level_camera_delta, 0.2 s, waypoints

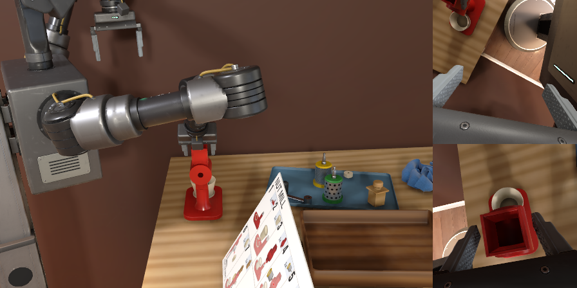R -77 559 1249, -1 82 57, 100 1 0, 72. L -292 260 1290, 0 100 -1, -96 0 -29, 110. Base. Camera 769, -2 40 92, 100 4 0

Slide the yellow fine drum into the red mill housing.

R500493495 L500500500 B500500500
